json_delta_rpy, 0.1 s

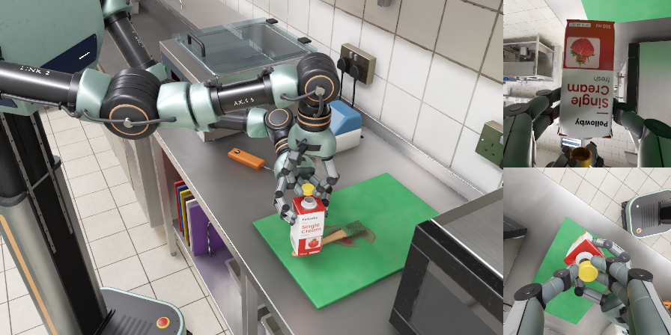R 664 -38 1137, 0 0 -100, -98 17 0, 16, tips 0 -18 145, 12 13 146, -12 17 147. L 666 -33 1066, 46 -82 -34, 87 49 -1, 49, tips 0 32 145, 12 -34 147, -12 -33 146. Camera 769 -733 1706, -24 76 -60, 95 30 -1

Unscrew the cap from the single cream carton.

{"right": {"grip": 0.01}, "left": {"grip": 0.27}}
